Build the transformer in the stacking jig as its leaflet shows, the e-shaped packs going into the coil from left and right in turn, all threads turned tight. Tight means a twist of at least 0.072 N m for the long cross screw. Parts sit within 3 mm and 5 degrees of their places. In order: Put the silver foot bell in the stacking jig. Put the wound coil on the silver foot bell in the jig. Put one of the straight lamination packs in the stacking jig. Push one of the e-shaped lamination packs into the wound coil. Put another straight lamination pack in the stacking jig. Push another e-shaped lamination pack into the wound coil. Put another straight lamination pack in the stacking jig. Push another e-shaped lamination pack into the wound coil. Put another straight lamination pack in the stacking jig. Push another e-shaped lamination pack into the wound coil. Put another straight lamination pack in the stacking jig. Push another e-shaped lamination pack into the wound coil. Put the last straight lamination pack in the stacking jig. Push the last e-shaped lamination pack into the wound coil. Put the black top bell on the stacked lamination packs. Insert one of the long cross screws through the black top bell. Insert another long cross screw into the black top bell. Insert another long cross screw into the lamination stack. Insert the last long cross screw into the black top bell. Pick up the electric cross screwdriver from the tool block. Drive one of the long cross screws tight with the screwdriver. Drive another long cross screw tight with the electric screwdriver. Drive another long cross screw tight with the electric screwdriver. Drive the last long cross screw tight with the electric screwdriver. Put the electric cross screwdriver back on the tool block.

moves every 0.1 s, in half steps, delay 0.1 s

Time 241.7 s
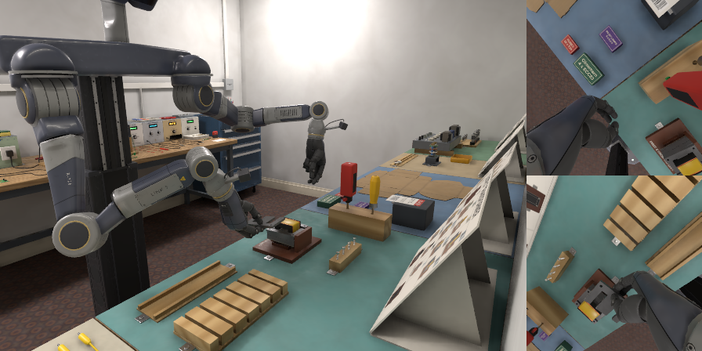C514 R497592468562534571494592461000t520562614i522573626m504573626r491533568l480534562e399581423 L541583547453564439461423450009t518444617i521420626m504420625r491467567l480466562e479536588

R509538512
R502522507
R498508503
R497500500
hold
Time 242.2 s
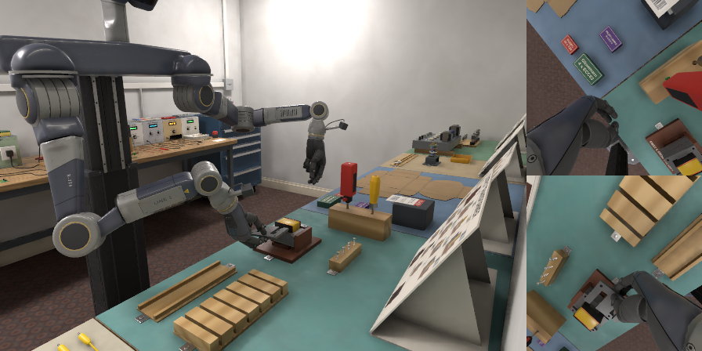C514 R499599471563533570494592462000t520562614i522574626m504573626r491533568l480534562e397582425 L541583547453564439461423450009t518444617i521420626m504420625r491467567l480466562e479536588

hold
R509500505501500508500
R520504510501502516500
R525506514501502518500
R525506514501502518500
R517504514
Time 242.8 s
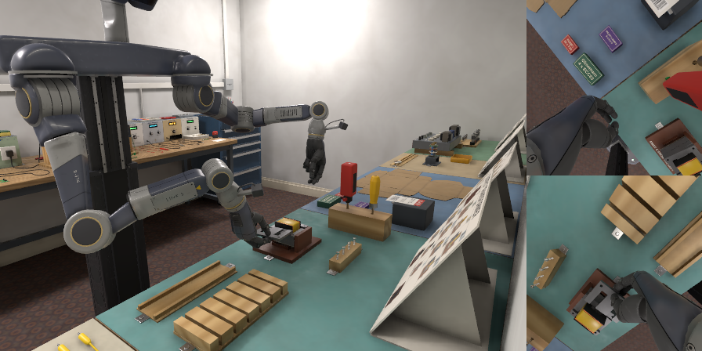C514 R503601473561538570485592463000t520562614i522574626m504573626r491533568l480534562e406579423 L541583546453564439461423450009t518444617i521420626m504420625r491467567l480466562e479536588

R510502513500500503500
R507500511
R505498509
hold
R499498502
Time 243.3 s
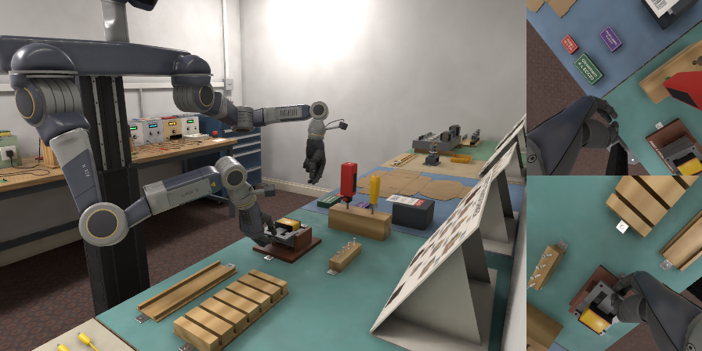C514 R507602476559541570480591463000t520562614i522574626m504573626r491533568l480534562e413576423 L541583547453564439461423450009t518444617i521420626m504420625r491467567l480466562e479536588

hold
hold
R504498508
R511498516501500498500e517490498
R511498516504500495500
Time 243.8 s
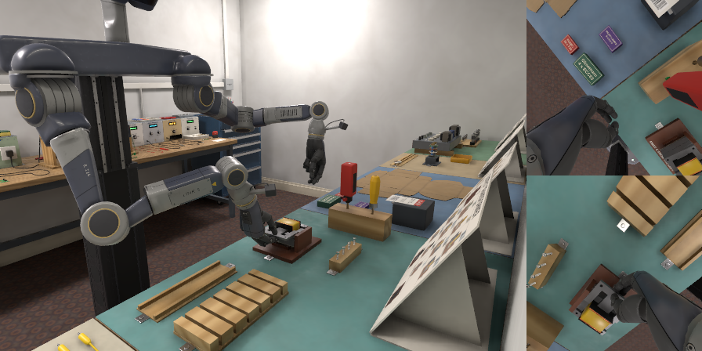C514 R507602477559541570480591463000t520562614i522574626m504573626r491533568l480534562e414575423 L541583546453564439461423450009t518444617i521420626m504420625r491467567l480466562e479536588

R505500509505500496500
R499500504504500498500
hold
hold
hold
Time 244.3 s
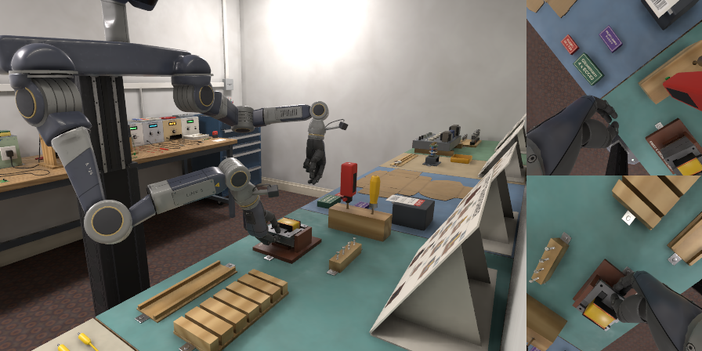C514 R509602480560538571482592466000t520562614i522574626m504573626r491533568l480534562e415575423 L541583547453564439461423450009t518444617i521420626m504420625r491467567l480466562e479536588

Rt498491505i500509500m500510500
Rt496486508i500511500
Rt495481509i500511499m500510500
Rt499494503i500504499m500503500
Rt501505498i499498500m500498500
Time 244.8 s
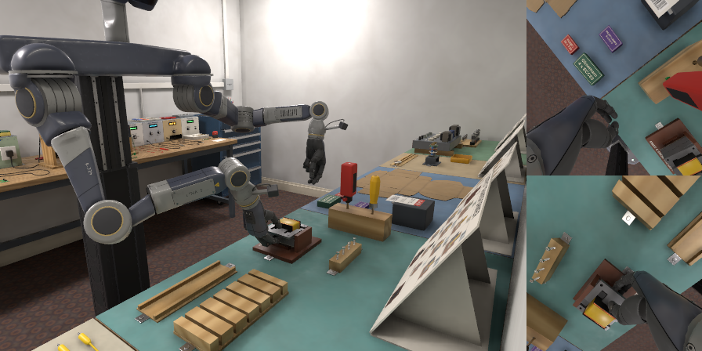C514 R509602480560538571482592466022t516547622i522585626m504584626r491533568l480534562e415575423 L541583547453564439461423450009t518444617i521420626m504420625r491467567l480466562e479536588

Rt502509496i499496500
hold
Rt501504498
hold
Rt500501499
Ri500499500
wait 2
R495498491499500504500
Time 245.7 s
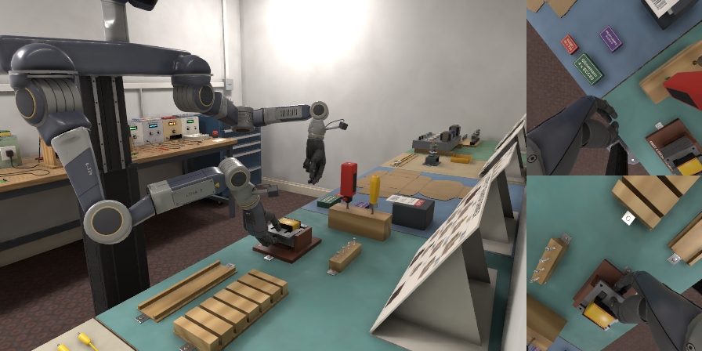C514 R509602480560538571482592466009t519556617i521580626m504581626r491533568l480534562e415575423 L541583547453564439461423450009t518444617i521420626m504420625r491467567l480466562e479536588

R489498481500500510500
R486498476500500513500
R484496478500498513500
R488484486
R495476496500500503500
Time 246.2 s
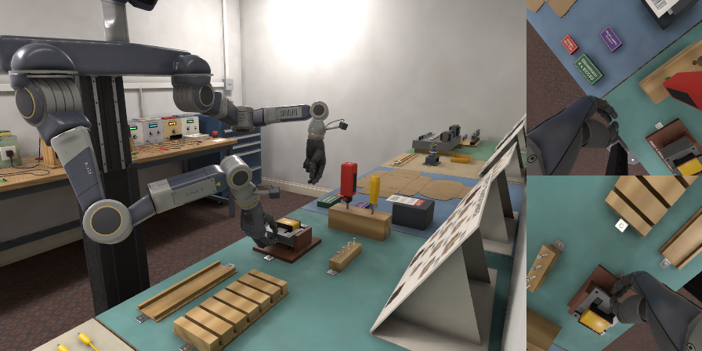C514 R507602475556543571474590465009t519556617i521580626m504581626r491533568l480534562e415574422 L541583547453564439461423450009t518444617i521420626m504420625r491467567l480466562e479536588

R502482507
R509492515
R514498518
R514498518m500499499
R513498515i500500499m499498499
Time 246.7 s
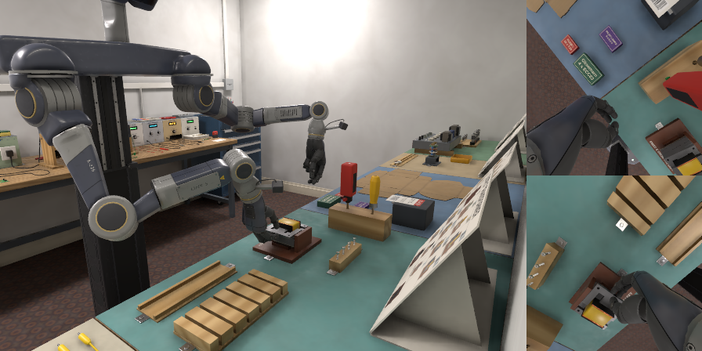C514 R509599477555544571473590465010t519556617i521580626m504581626r491533568l480534562e419572422 L541583547453564439461423450009t518444617i521420626m504420625r491467567l480466562e479536588

R510498513
R505498509i500500499m499497499
R501498506m500496499
Rm501496499
R499498502i500500501m501496500
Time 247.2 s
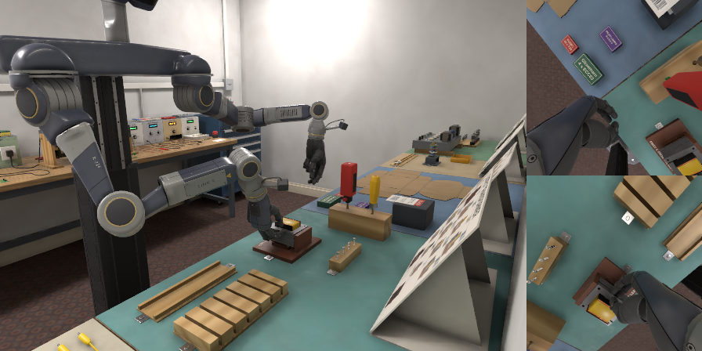C514 R511599480555544571473590465009t519556617i521580625m503580625r491533568l480534562e422570423 L541583547453564439461423450009t518444617i521420626m504420625r491467567l480466562e479536588

Rm502496500
hold
Rm501497500
R497498498m500497500 L495498496
R487506487m499498500 L492502478498500503500
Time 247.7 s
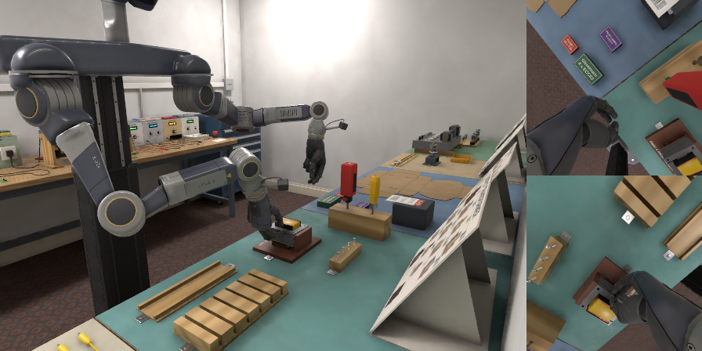C514 R511599481555544571473590465009t519556617i521580626m505580626r491533568l480534562e422570424 L541583546453564439461423450009t518444617i521420626m504420625r491467567l480466562e479536588

R478516480497500500500m498498499 L484504455495500504500
R478526486496500502500m498501500e486506492 L478508427491500505500e511516486
R486530495495500504500m500502500 L473512408488500509500e515520481
R493522499 L470514398488500509500
L469514397488500509500
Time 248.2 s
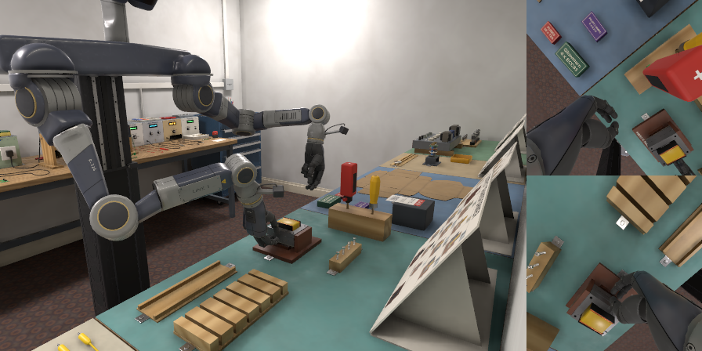C514 R508604478555546570472589463008t519556617i521580626m503579625r491533568l480534562e419572422 L537584532450558435464418454009t518444617i521420626m504420625r491467567l480466562e481540585

Rm500501500 L469518403488500509500
L470526408491500508500e516530469
L472538428492500507500e510528475
L476548449
L479554468
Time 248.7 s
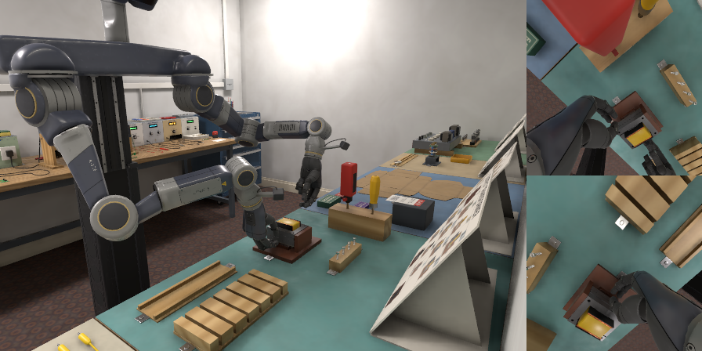C514 R508605478554547569471588463009t519556617i521580626m504580625r491533568l480534562e419572422 L529591507446548431471412463009t518444617i521420626m504420625r491467567l480466562e485549578

L480552477
L485546483
L487536487500500500500
L492520494
hold
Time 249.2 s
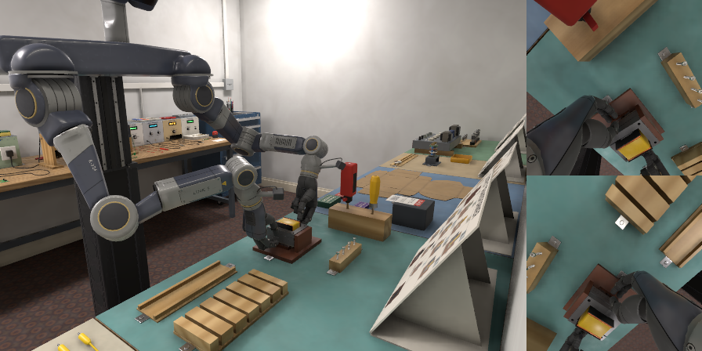C514 R508605478554547569471588463009t519556617i521580626m504580625r491533568l480534562e419572422 L525605500445546430472411463009t518444617i521420626m504420625r491467567l480466562e482556573

hold
hold
Rt502510493
hold
hold
hold
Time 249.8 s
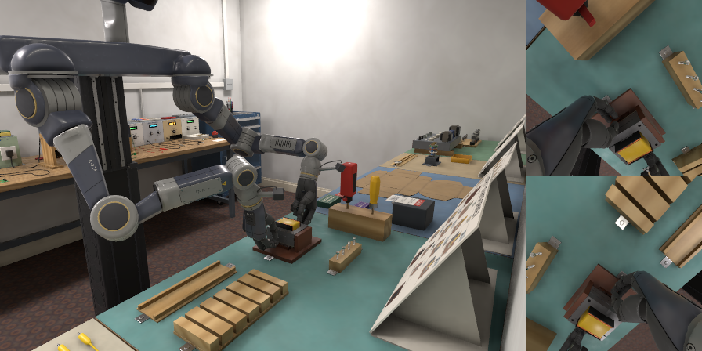C514 R508605478554547569471588463000t521565611i521580626m504580625r491533568l480534562e419572422 L525605500446547430471412463009t518444617i521420626m504420625r491467567l480466562e482556573

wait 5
Lt503490493
hold
hold
hold
hold
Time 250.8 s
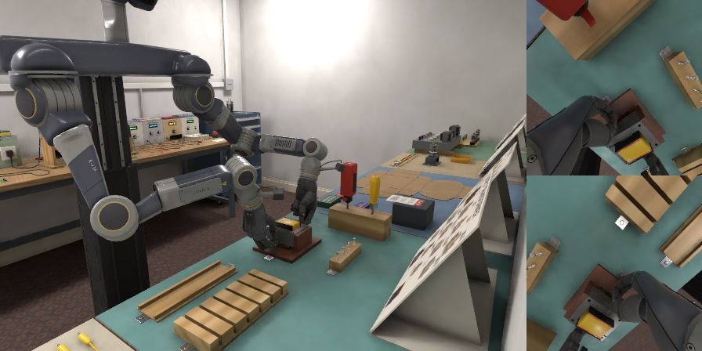C514 R508605478554547569471588463000t521566610i521580626m504580625r491533568l480534562e419572422 L525605500446547430471412463000t521434610i521420626m504420625r491467567l480466562e482556573

hold
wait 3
R502502504 L492502491
R507508511 L485506483
R509508515 L484508482e500502497
R510506513 L485506483
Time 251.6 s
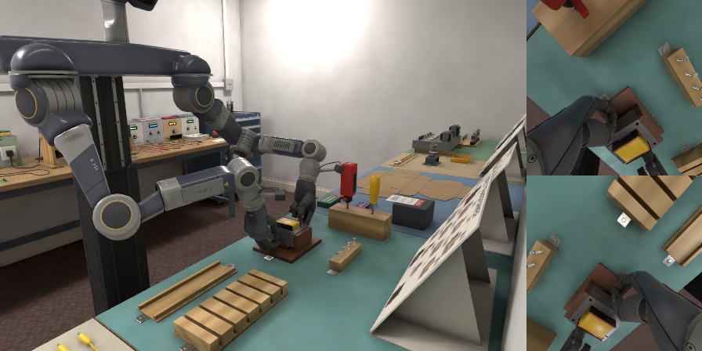C514 R509607479554547569471588463000t521566610i521580626m504580625r491533568l480534562e420572423 L524606498446547430471412463000t521434610i521420626m504420625r491467567l480466562e481557573

R507502511 L489502489
R504500508 L490500490
R502498507 L491498493
L491500493
Ri500500499m501499501 L491500493m500501501
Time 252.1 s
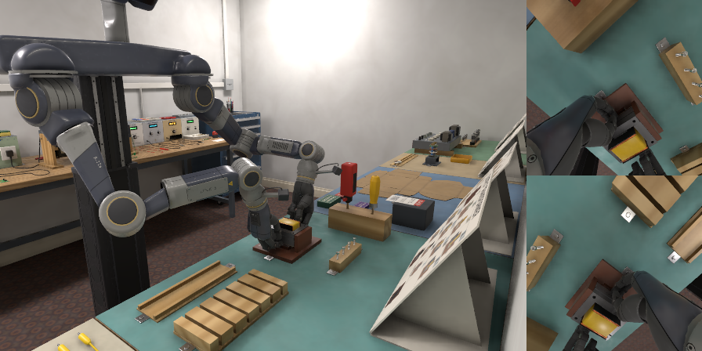C514 R511607481554548569471588462000t521566610i521580626m504581625r491533568l480534562e422571424 L522607496446547430471412463000t521434610i521420626m504419625r491467567l480466562e481557573

Rm501498501 Lm500502502
Rm501497501 Lm500503502
R500498503i500499500m500496501 Lm500503502
R499498502i500498501m500496500
R497492498m499496500 L495494496
R494488495i500497501m499496499 L499490502
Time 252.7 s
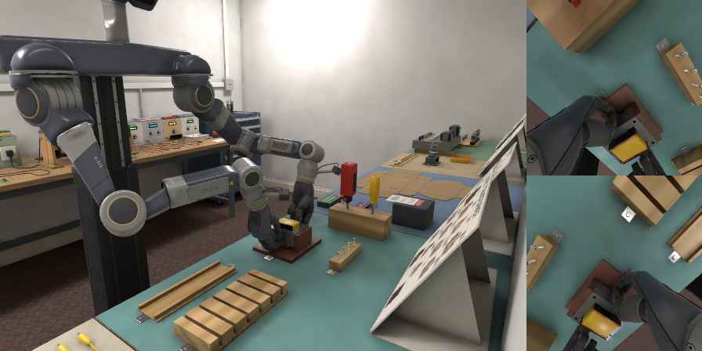C514 R511607482554548569471588462000t521566610i521580625m504580626r491533568l480534562e422570424 L522607496446548431471412462000t521434610i521420626m504420626r491467567l480466562e481557573

R497490498i500498501m499495498 L497492500497500500500
R500494503i500499501 L494496495
R502498504i500501500m501498498 L496498492
R504498501i500503498m501499499 L499498492
R502498497i500506498m502500500 L502498494m501503501
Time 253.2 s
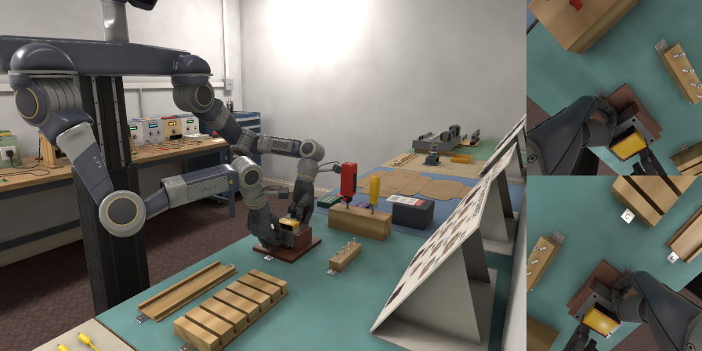C514 R511606481554547569471588462000t521566610i521580626m504579624r491533568l480534562e422570424 L523606496446547431471412463000t521434610i521420626m504419627r491467567l480466562e482557573

R496494495i500506498m502501501 L501496498
R492486497i500501500m502502502 L498486503
R490480500i500497501m500502502 L494478505m500502500
R494486505i500496501m499500501 L492484501
R502494507 L491494495m500502500
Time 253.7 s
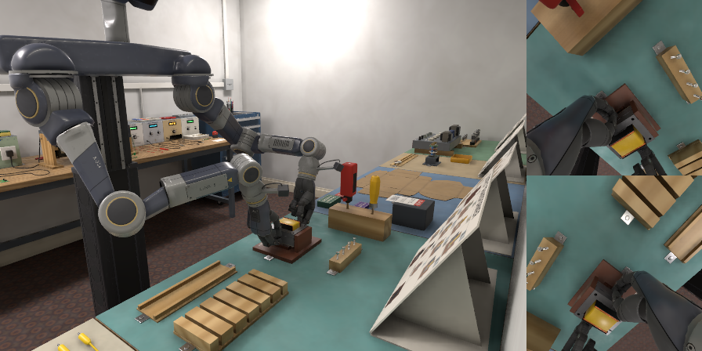C514 R511603481554547569471588463001t521566610i521583625m506582626r491533568l480534562e422570424 L523603496446547430471412463000t521434610i521420626m505421628r491467567l480466562e482556573

R505498504m499499499 L495498491
R506498499i500499500m499498499 L497498490
R502498497i500498500m499496499 L501498493
R498494493i500497500m500494499 L501496498
R492486497i500497500m500493499 L498488503m501503501
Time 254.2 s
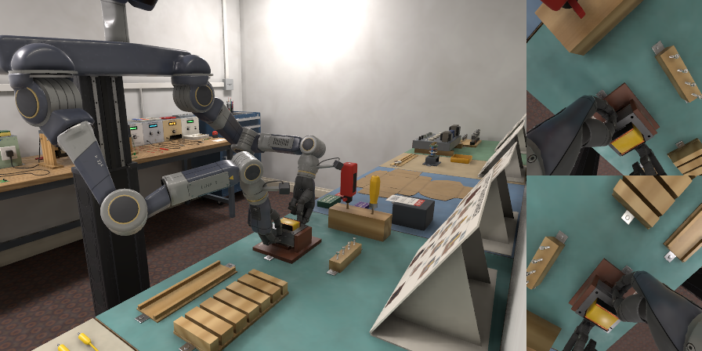C514 R512603481554548569471588462000t521566610i521581625m503582625r491533568l480534562e423570424 L523603496446547430471412463000t521434610i521420626m504419628r491467567l480466562e483556573

R490480503m501496500 L494480505
R495484506i500501500m501500501 L490484500
R502492507m501503501 L492492494
R505498504m500506501 L495496491
R506500499i500501500m500507501 L499498492
